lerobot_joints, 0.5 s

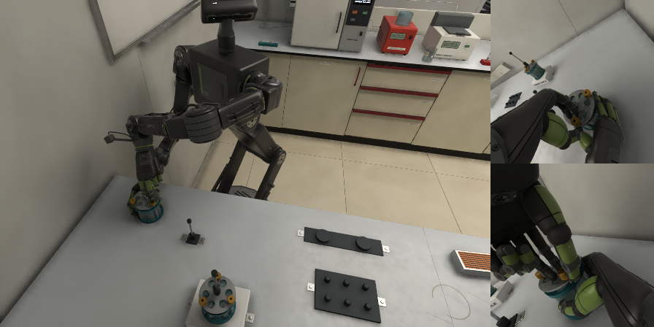R joints 13 8 -40 94 -4 -23 90, 515 86 37, 30 88 -36, 95 -28 12, 72, tips 15 10 125, 21 103 125, 4 91 126, -13 93 122, -27 93 108. L joints 99 9 -112 94 75 -98 143, 482 61 100, 0 -1 -100, -52 -85 0, 25, tips 15 -27 124, 24 -66 125, 6 -67 126, -10 -41 66, -21 -39 59. Torso joints 450. Base. Camera 726 740 824, -54 -49 -69, -68 73 1
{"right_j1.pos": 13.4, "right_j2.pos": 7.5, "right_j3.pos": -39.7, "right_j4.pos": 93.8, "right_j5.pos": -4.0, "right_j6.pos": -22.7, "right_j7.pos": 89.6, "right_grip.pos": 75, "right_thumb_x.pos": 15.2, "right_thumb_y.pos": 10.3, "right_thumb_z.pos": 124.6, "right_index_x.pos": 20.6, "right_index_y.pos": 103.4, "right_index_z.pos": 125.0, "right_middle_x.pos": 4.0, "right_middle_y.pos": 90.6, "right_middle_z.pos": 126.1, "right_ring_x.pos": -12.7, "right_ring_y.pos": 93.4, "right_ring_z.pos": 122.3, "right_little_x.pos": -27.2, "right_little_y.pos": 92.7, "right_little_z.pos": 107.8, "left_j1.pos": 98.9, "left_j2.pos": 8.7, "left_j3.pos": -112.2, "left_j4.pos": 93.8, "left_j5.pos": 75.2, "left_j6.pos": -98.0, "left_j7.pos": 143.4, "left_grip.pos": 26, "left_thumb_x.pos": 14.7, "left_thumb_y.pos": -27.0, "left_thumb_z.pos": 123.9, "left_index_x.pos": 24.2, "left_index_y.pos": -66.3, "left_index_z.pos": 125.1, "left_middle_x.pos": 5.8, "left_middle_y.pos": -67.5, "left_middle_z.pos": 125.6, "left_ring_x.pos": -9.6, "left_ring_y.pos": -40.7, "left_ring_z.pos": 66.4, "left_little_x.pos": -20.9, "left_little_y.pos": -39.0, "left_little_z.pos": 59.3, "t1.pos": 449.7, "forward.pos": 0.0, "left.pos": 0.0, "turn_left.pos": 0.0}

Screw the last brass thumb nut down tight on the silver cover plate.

{"right_j1.pos": 13.4, "right_j2.pos": 7.6, "right_j3.pos": -39.7, "right_j4.pos": 93.9, "right_j5.pos": -4.2, "right_j6.pos": -22.7, "right_j7.pos": 89.4, "right_grip.pos": 59, "right_thumb_x.pos": 14.2, "right_thumb_y.pos": 35.3, "right_thumb_z.pos": 121.6, "right_index_x.pos": 22.2, "right_index_y.pos": 91.8, "right_index_z.pos": 128.3, "right_middle_x.pos": 3.0, "right_middle_y.pos": 81.2, "right_middle_z.pos": 124.4, "right_ring_x.pos": -12.5, "right_ring_y.pos": 90.6, "right_ring_z.pos": 122.5, "right_little_x.pos": -27.1, "right_little_y.pos": 92.8, "right_little_z.pos": 107.7, "left_j1.pos": 99.0, "left_j2.pos": 8.5, "left_j3.pos": -112.2, "left_j4.pos": 93.5, "left_j5.pos": 75.1, "left_j6.pos": -98.1, "left_j7.pos": 142.9, "left_grip.pos": 18, "left_thumb_x.pos": 14.7, "left_thumb_y.pos": -31.0, "left_thumb_z.pos": 123.9, "left_index_x.pos": 24.2, "left_index_y.pos": -62.3, "left_index_z.pos": 125.1, "left_middle_x.pos": 5.8, "left_middle_y.pos": -62.2, "left_middle_z.pos": 125.0, "left_ring_x.pos": -9.6, "left_ring_y.pos": -40.7, "left_ring_z.pos": 66.4, "left_little_x.pos": -20.7, "left_little_y.pos": -39.1, "left_little_z.pos": 59.4, "t1.pos": 449.8, "forward.pos": -0.1, "left.pos": 0.1, "turn_left.pos": 0.0}
